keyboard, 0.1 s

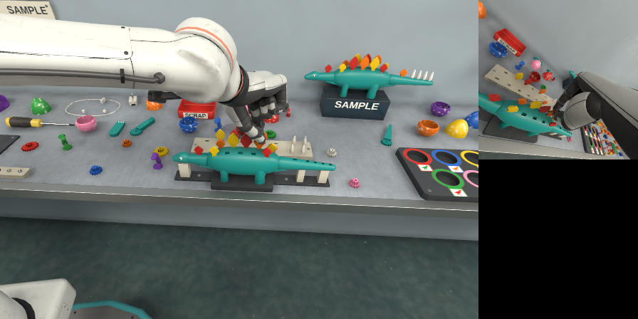R 46 358 508, 31 95 10, 28 -19 94, 0, tips 17 59 174, 23 77 178, 9 64 89, -15 61 79, -31 59 72. Base. Camera 491, 0 65 76, 100 -1 0

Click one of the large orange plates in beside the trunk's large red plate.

> f2
